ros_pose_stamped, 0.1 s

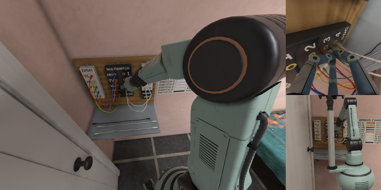R 576 59 1117, 68 18 -71, -68 52 -52, 0, tips 0 -2 143, 9 2 146, -8 3 146. Base. Head -25 43. Camera 47 175 1544, 66 -31 -69, -42 -91 0
pose: {position: {x: 0.5759, y: 0.0588, z: 1.1170}, orientation: {x: -0.478, y: 0.791, z: -0.110, w: 0.366}}
gripper: {position: 0.0000}
thumb: {thumb_x: 0.0000, thumb_y: -0.0025, thumb_z: 0.1433}
index: {index_x: 0.0092, index_y: 0.0018, index_z: 0.1460}
middle: {middle_x: -0.0085, middle_y: 0.0025, middle_z: 0.1463}
base: {forward: 0.0000, left: 0.0000, turn_left: 0.000}
head: {pan: -0.434, tilt: 0.759}

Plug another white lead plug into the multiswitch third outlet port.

pose: {position: {x: 0.5769, y: 0.0589, z: 1.1171}, orientation: {x: -0.472, y: 0.794, z: -0.105, w: 0.369}}
gripper: {position: 0.0394}
thumb: {thumb_x: 0.0000, thumb_y: 0.0204, thumb_z: 0.1262}
index: {index_x: -0.0268, index_y: -0.0159, index_z: 0.1129}
middle: {middle_x: 0.0274, middle_y: -0.0163, middle_z: 0.1115}
